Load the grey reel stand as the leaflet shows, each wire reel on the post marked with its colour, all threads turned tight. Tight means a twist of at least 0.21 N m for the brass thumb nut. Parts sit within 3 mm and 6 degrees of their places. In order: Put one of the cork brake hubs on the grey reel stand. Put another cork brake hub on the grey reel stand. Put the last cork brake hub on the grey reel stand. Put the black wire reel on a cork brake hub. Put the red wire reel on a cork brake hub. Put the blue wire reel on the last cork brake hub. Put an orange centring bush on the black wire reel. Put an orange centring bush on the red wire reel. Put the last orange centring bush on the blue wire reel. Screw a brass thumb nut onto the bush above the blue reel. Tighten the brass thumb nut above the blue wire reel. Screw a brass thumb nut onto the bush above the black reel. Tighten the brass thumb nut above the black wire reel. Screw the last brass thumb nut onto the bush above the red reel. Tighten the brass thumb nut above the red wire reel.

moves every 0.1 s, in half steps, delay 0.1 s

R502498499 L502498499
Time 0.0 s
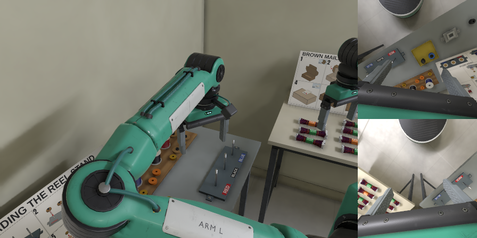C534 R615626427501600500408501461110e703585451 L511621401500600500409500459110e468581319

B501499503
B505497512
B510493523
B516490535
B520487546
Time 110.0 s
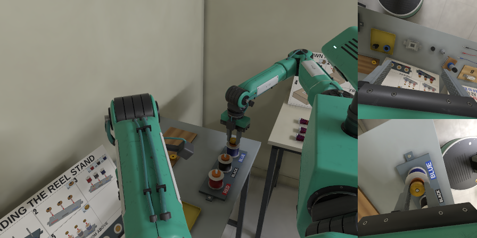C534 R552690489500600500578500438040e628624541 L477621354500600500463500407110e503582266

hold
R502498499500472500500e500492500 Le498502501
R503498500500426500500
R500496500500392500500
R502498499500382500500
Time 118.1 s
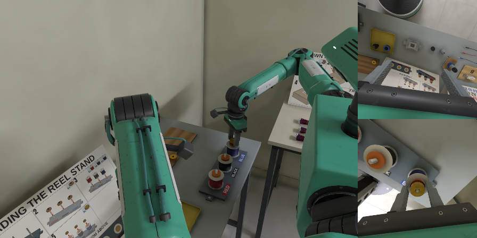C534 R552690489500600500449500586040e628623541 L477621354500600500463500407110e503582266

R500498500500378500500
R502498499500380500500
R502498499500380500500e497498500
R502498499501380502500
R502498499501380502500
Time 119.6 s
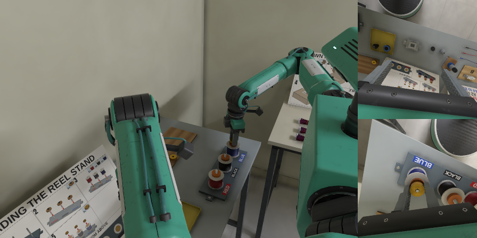C534 R552690489500600500512500401029e628622541 L477621354500600500463500407110e503582266

R502498499500526500500
R502498499500570500500
R502498499500602500500
R502498499500614500500e494498499
R502498499500616500500
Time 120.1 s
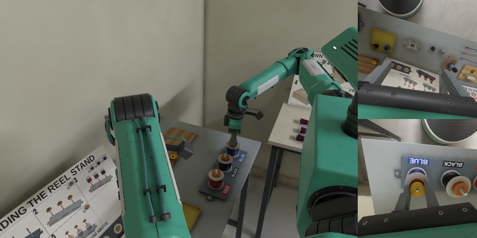C534 R552690489500600500459500409029e628622541 L477621354500600500463500407110e503582266

R502498499500616500500
R502498499500614500500
R502498499498616501500e497496500 Le500500500
R502498499498616501500
R502498499498616501500
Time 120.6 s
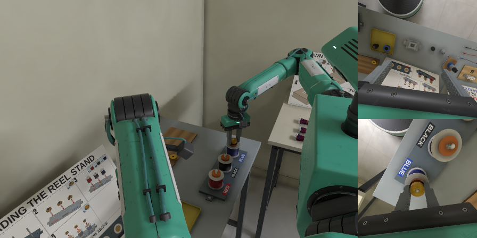C534 R552690489500600500400500491029e628622541 L477621354500600500463500407110e503582266

R502498499498616501500
R502498499498614501500
R502498499500616500500e496496498
R502498499500616500500
R502498499500616500500
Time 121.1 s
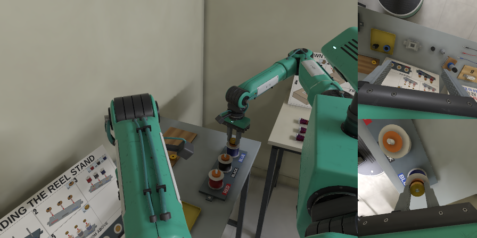C534 R552690489500600500444500583029e628623541 L477621354500600500463500407110e503582266

R502498499500614500500
R502498499500616500500e497498500
R502498499498616501500
R502498499498616501500
R502498499500614500500
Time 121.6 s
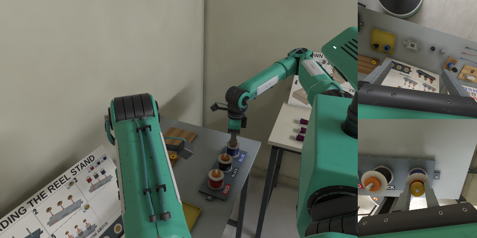C534 R552690489500600500544500590029e628623541 L477621354500600500463500407110e503582266

R502498499500616500500e496500501
R502498499498616501500
R502498499498614501500
R502498499498616501500e498500501
R502498499498614501500
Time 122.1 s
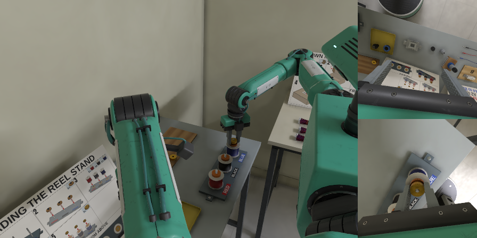C534 R552690489500600500600500506029e628624541 L477621354500600500463500407110e503582266

R502498499498616501500
R502498499500590500500
R502498499500546500500
hold
hold
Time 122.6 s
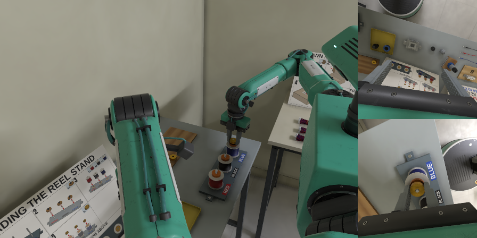C534 R552690489500600500578500438029e628624541 L477621354500600500463500407110e503582266

R502498499500500500511
hold
hold
hold
R502498499500492500500
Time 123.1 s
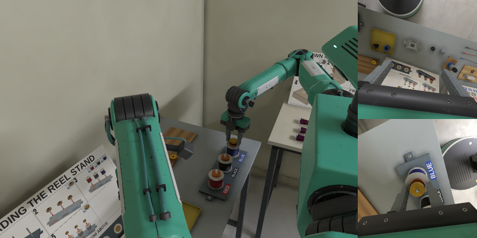C534 R552690489500600500578500438040e628624541 L477621354500600500463500407110e503582266

R502500499500454500500e496494501 Le500500503
R502500499500412500500
R502498499500392500500
R502498499500388500500
R502498499501388502500e497496502
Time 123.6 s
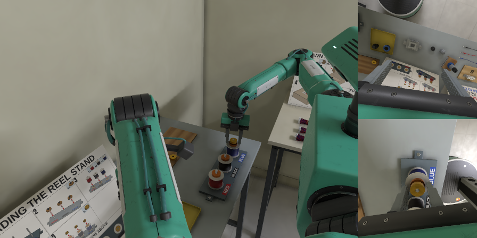C534 R552690489500600500600500496040e628624541 L477621354500600500463500407110e504582266

R502498499501388502500
R502498499500388500500
R503500500500388500500
R501498502501388502500e497496500 Le500500503
R502498499501386502500 Le497508502
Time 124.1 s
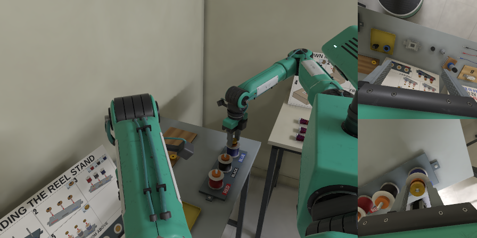C534 R552690489500600500555500583040e628623541 L477621354500600500463500407110e504581266

R502498499500386500500
R502498499500388500500
R502498499500388500500e496494498
R502498499501388502500
R502498499501388502500
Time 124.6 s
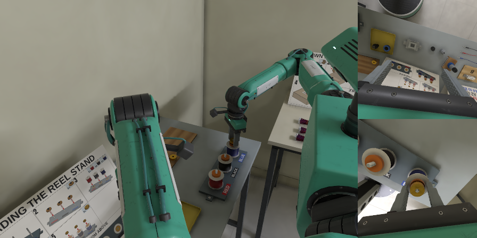C534 R552690489500600500456500590040e628622541 L477621355500600500463500407110e503582266

R502500499502386499500
R502498499502388499500
R500498500500388500500e499496498
R502498499500388500500
R502498499500388500500
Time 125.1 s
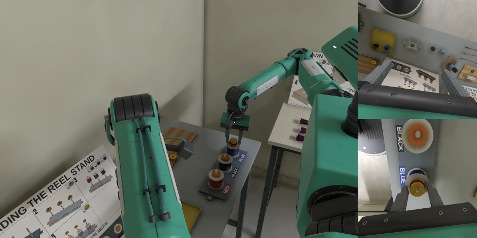C534 R552690489500600500400500509040e628623541 L477621354500600500463500407110e503582266

R502500499500388500500
R503498500500392500500e500494500 Le500500503
R503498500500412500500
R502498499501442502476
R502500499500470500500
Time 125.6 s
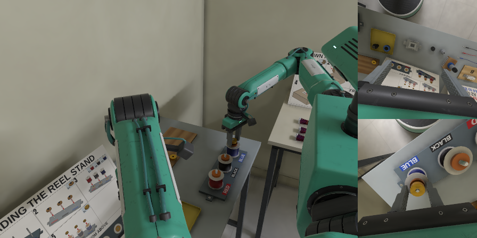C534 R552690489500600500432500427040e628622541 L477621354500600500463500407110e503582266

R502498499
hold
R502498499500508500500
R502498499500546500500
R502498499500590500500
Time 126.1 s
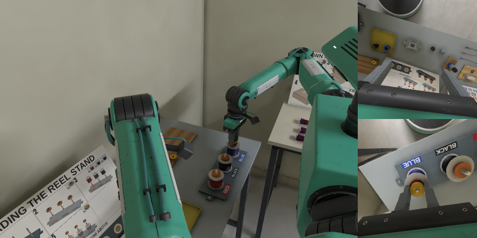C534 R552690489500600500433500425029e628622541 L477621354500600500463500407110e503582266

R502498499500610500500e496496498
R502498499500614500500
R502498499500616500500
R502498499500614500500
R502498499500614500500
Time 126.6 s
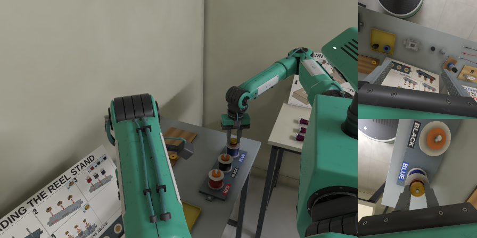C534 R552690489500600500401500516029e628623541 L477621354500600500463500407110e503582266

R502498499500616500500e497498500
R502498499498616501500
R502498499498614501500
R502498499500614500500
R502498499500616500500e497498500
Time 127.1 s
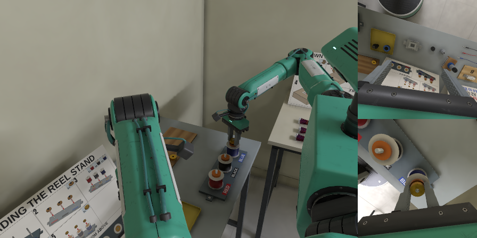C534 R552690489500600500465500594029e628623541 L477621354500600500463500407110e503582266

R502498499500614500500
R502498499498614501500
R502498499498616501500
R502498499499614498500e497498502
R502498499499614498500
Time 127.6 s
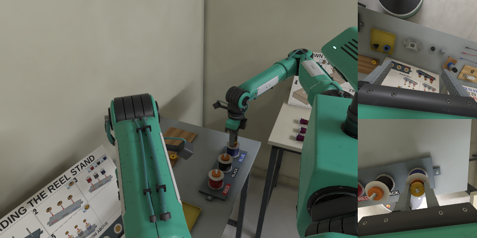C534 R552690489500600500565500576029e628624541 L477621354500600500463500407110e503582266

R502498499500616500500
R502496499500616500500e500498500 Le500500503
R502498499500608500500
R502498499500568500500
hold
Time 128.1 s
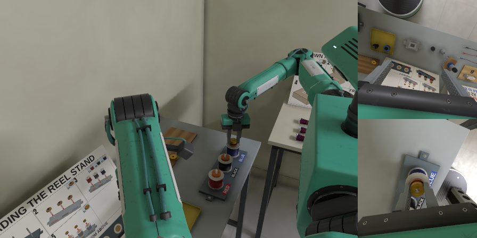C534 R552690489500600500599500487028e628623541 L477621354500600500463500407110e504582266

hold
hold
R502498499500532500500
R502498499500556500500
R502498499500546500500
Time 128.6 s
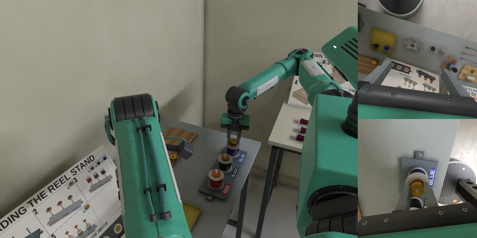C534 R552690489500600500595500470027e628624541 L477621354500600500463500407110e504582266

hold
hold
hold
R502498499500504500517
hold
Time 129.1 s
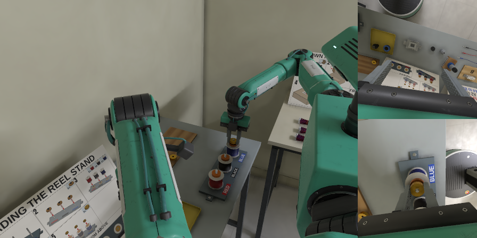C534 R552690489500600500591500458029e628624541 L477621354500600500463500407110e504582266

hold
hold
R502488499500482500500
R502472499500448500500
R494460499500418500500e494486499
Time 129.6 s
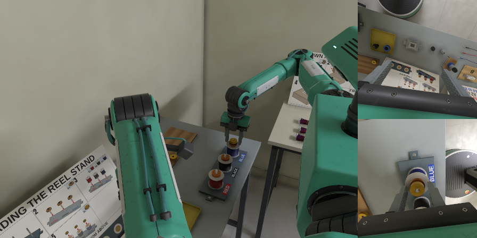C534 R552689489500600500594500466045e628623541 L477621354500600500463500407110e504582266

R484454500501400502500e483482501 Le495506504
R470462498501390502500e464482500
R456478496500386500500
R449494497500386500500
R449504497500388500500
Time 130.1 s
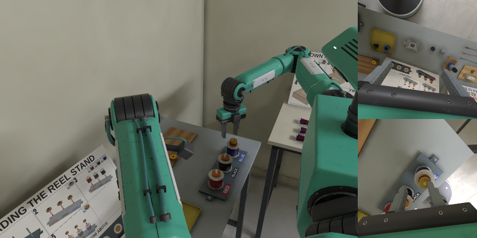C534 R545680489500600500582500557045e619620541 L477621354500600500463500407110e503582266

R448506495501386502497e442496497
R448508495501386502497e444492496
R446508496501388502500
R446508496500386500500
R446508496500386500500
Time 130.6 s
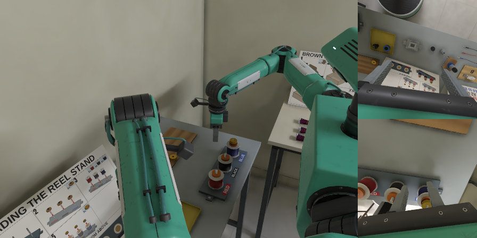C534 R530683488501600500493500600042e604620540 L477621354500600500463500407110e503583266

R448508498500388503500e453500491
R448508498500388503500e450496488
R446506496501386502500
R448508495501386502500
R448508495501386502500
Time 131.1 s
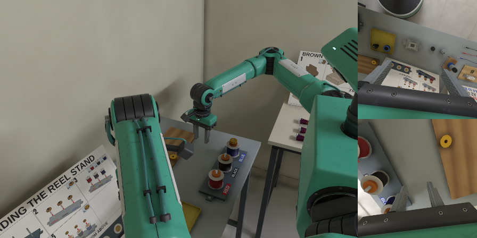C534 R515685488500600500410500545042e591620537 L477621354500600500463500407110e503583266

R448508498500386500500
R448508498500386500500e451502483
R446508496501386502500e452498481
R448508495501386502500e451504480
R449508497500388500500e453506479
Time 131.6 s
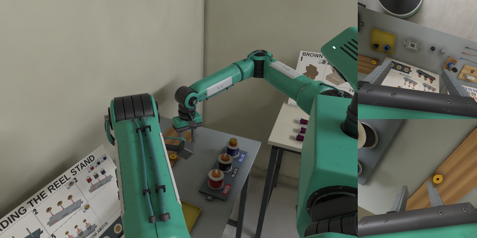C534 R501688487500600500416500445042e579621533 L477621354500600500463500407110e503583266

R448510498500390500500
R453518499501416502500
R462522497500460503500
R476520498
R490508500
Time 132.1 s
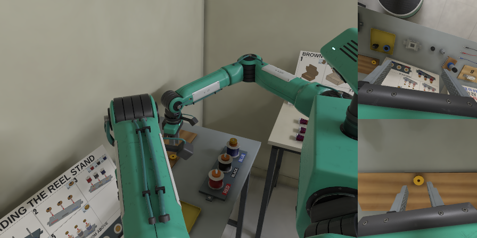C534 R488693486500600500471500404042e570624528 L477621354500600500463500407110e503583266

hold
hold
hold
R503510500
R501526502
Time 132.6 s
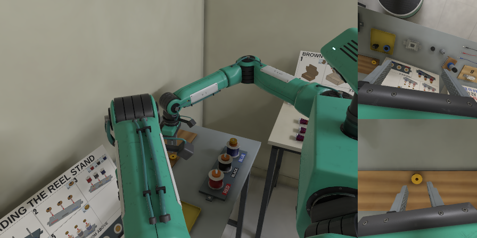C534 R488693486500600500470500404042e570624528 L477621354500600500463500407110e503583266

R501546502
R503558500
R503552500
R503536500
R503518500
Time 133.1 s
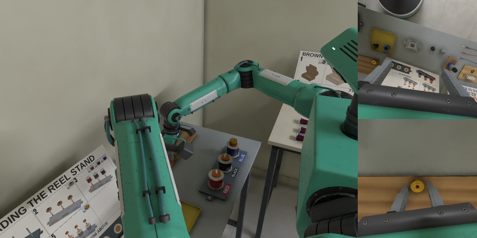C534 R488706487500600500470500405042e569630527 L477621354500600500463500407110e503583266

R502508499
hold
hold
R503498500500500500475
hold
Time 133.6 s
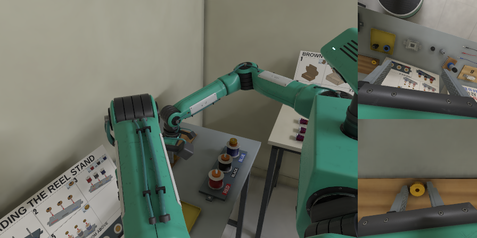C534 R488708487500600500470500405041e568631527 L477621354500600500463500407110e503583266

hold
hold
R502494499
R502476499
R504454499
R521426494
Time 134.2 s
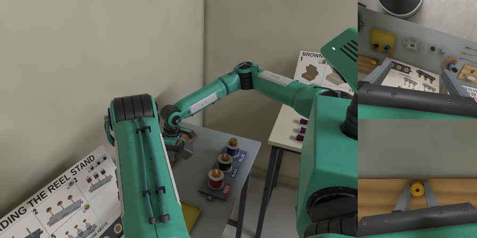C534 R488705487500600500470500405029e569629528 L477621354500600500463500407110e503583266

R542412485e526456517
R572426475e543460522
R594450467
R606468463
R609472461
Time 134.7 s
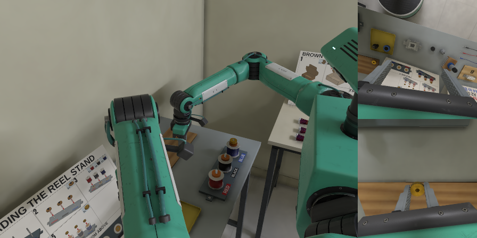C534 R504688481499600500470500405029e581621534 L477621354500600500463500407110e503583266

R612474461
R609474461e555488518
R604478462e549488515
R599482464e540494509
R577494472e532500508
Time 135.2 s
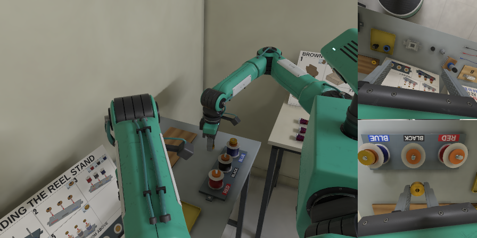C534 R532682471499600500470500405029e596619538 L477621354500600500463500407110e503583266

R554506481
R527510489
hold
hold
hold
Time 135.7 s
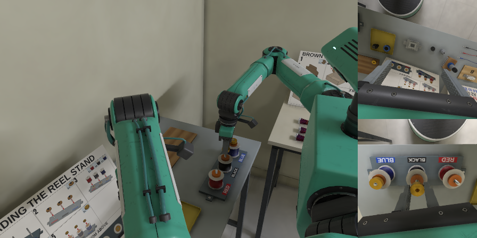C534 R541682467500600500470500405029e599619539 L477621354500600500463500407110e503583266

R503504500
R503512500
R503512500
R503510500
R503508500
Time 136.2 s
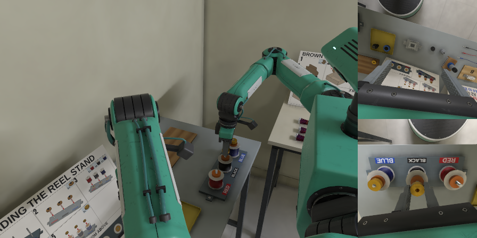C534 R541685467500600500470500405029e599620539 L477621354500600500463500407110e503582266

R502508499
hold
hold
hold
R503504500
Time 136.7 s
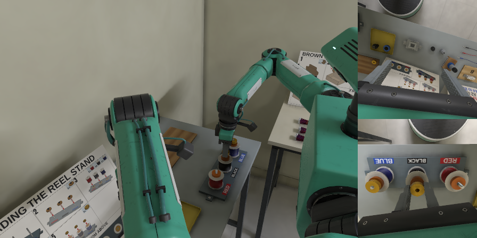C534 R541686467500600500470500405029e598621539 L477621354500600500463500407110e503583266

R503510500
R502512499
R502510499500508500500
R502506499500548500500
R502502499500592500500e497504500
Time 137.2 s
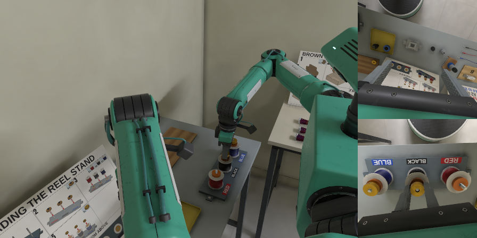C534 R541689467500600500458500409029e598623539 L477621354500600500463500407110e503582266

R502502499500614500500
R502502499500618500500e494504499
R502502499499620498500
R502502499499620498500e496504501
R502502499500620500500
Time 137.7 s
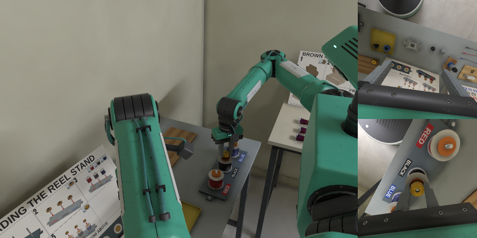C534 R541689467500600500400500493028e598623539 L477621354500600500463500407110e503582266

R500502500500620500500e496504501
R500502500498620501500
R500502500500618500500
R501502502500620500500e501506502
R501502502500620500500
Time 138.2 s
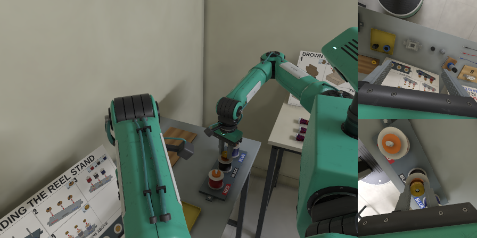C534 R541689467500600500447500585028e598625539 L477621354500600500463500407110e503582266

R501502502500620500500e501502502
R501502502500618500500
R501500502500620500500
R503500500500620500500e501504502
R503500500500620500500
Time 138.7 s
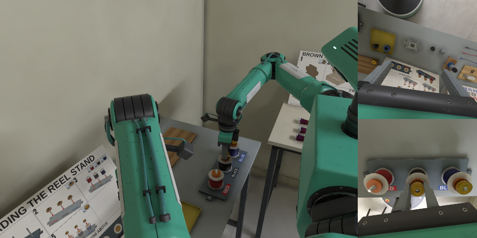C534 R541689467500600500551500586028e598626539 L477621354500600500463500407110e503582266

R503500500500618500500
R503500500498618501500e502502499
R503500500498620501500
R503500500500620500500
R503500500499612498500
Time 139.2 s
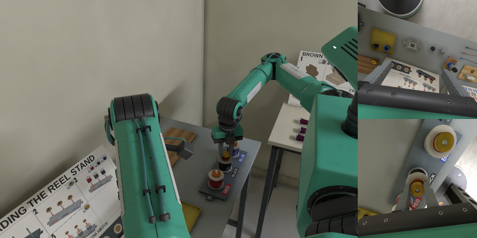C534 R541689468500600500600500495028e599627539 L477621354500600500463500407110e503582266

R503500500499570498500
R503500500500526500500e496494498
hold
hold
R502500499500500500512
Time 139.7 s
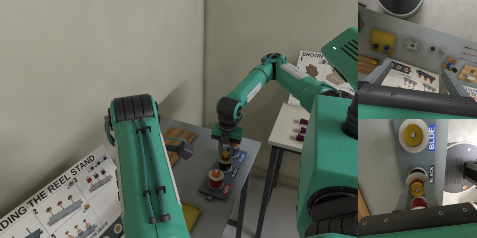C534 R541689468500600500593500464028e599627539 L477621354500600500463500407110e503583266

hold
hold
hold
R502498499500492500500
R502498499500452500500
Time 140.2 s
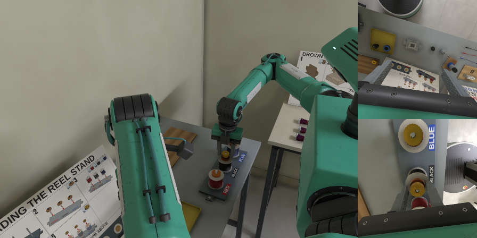C534 R541689467500600500594500466040e599627539 L477621354500600500463500407110e503582266

R502498499500406500500
R502498499500384500500
R502500499501380502500e498494501
R502500499501378502500
R502498499501378502500
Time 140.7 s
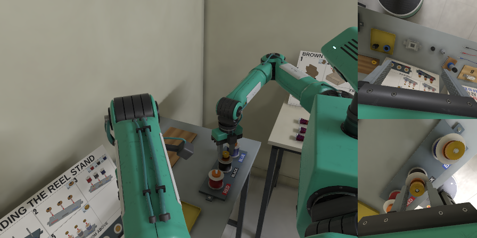C534 R541689467500600500580500560040e598626539 L477621354500600500463500407110e503582266

R503498500500380500500e496492498
R501498502500380500500
R500498500500380500500
R502498499500378500500
R502500499500380500500e500494503
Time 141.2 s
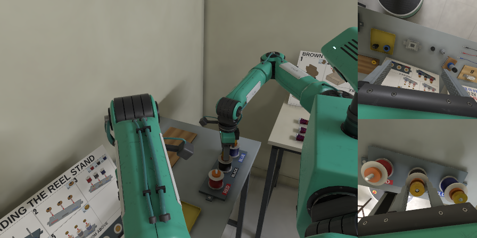C534 R541689467501600500482500598040e598625539 L477621354500600500463500407110e503582266

R503500500500378503500
R502498499500378503500
R503498500500380500500e497494500
R502498499502380499500
R502498499500380500500
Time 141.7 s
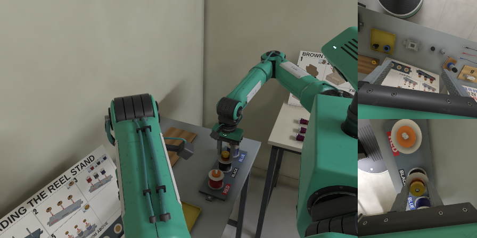C534 R541689467500600500404500528040e598624539 L477621354500600500463500407110e503582266

R502500499500380500500e498498501
R503500500501380502500
R503498500501378502500e497492500 Le498500504
R502498499500378500500
R500498500500380500500
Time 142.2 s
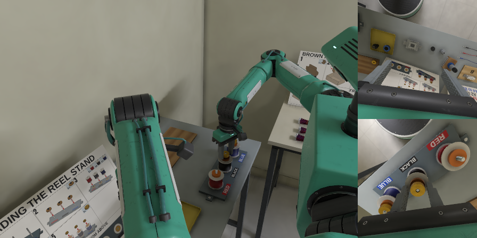C534 R541689467500600500432500426040e598623539 L477621354500600500463500407110e503582266

R502498499500380500500e496494498
R503498500500380500500
R502498499501384502500
R503500500501408502500
R503500500500438500477
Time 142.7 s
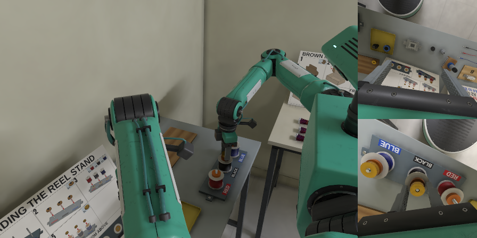C534 R541689467500600500527500404040e598622539 L477621354500600500463500407110e503582266

R502498499500468500500
R502498499
hold
R500498500500508500500
R500498500500548500500e496496498
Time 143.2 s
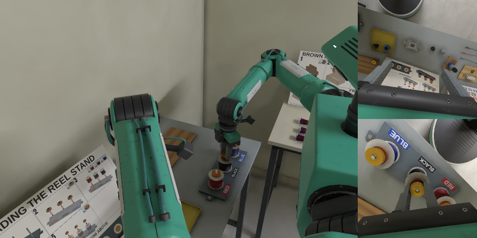C534 R541689467500600499539500408028e598622539 L477621354500600500463500407110e503582266

R502498499500590500500
R503498500500612500500
R503498500500616500500e496498498
R503498500500616500500
R503498500499614498500
